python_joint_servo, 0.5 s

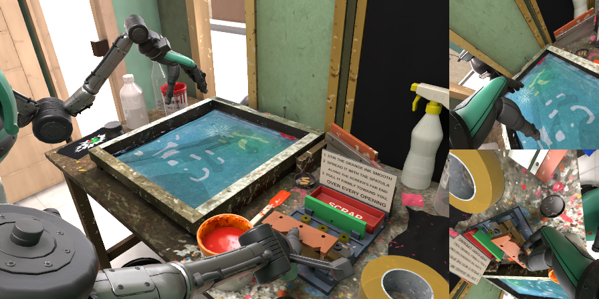R joints 34 85 -64 102 119 -17 128, 492 -360 99, 81 56 -15, -13 -7 -99, 0, tips 15 41 124, 17 59 126, 7 45 63, -10 43 56, -22 42 50. L joints 38 7 -18 107 5 -99 20, 556 125 234, 0 0 -100, -100 0 0, 96, tips 15 12 123, 21 -106 124, 4 -106 125, -13 -107 122, -28 -104 102. Torso joints 259. Base. Camera 118 -705 597, 48 72 -51, 81 -58 -7
right.servo_j([0.593, 1.490, -1.114, 1.775, 2.083, -0.293, 2.241])
right.gripper.move(0.000)
right.move_thumb(0.015, 0.041, 0.124)
right.move_index(0.017, 0.059, 0.126)
right.move_middle(0.007, 0.045, 0.063)
right.move_ring(-0.010, 0.043, 0.056)
right.move_little(-0.022, 0.042, 0.050)
left.servo_j([0.658, 0.125, -0.319, 1.861, 0.089, -1.730, 0.345])
left.gripper.move(0.096)
left.move_thumb(0.015, 0.012, 0.123)
left.move_index(0.021, -0.106, 0.124)
left.move_middle(0.004, -0.106, 0.125)
left.move_ring(-0.013, -0.107, 0.122)
left.move_little(-0.028, -0.104, 0.102)
torso.move(0.259)
base.move(0.000, 0.000, 0.000)

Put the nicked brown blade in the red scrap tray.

right.servo_j([0.647, 1.445, -1.008, 1.695, 1.996, -0.422, 1.718])
right.move_thumb(0.021, 0.065, 0.113)
right.move_index(0.020, 0.033, 0.114)
right.move_little(-0.021, 0.041, 0.051)
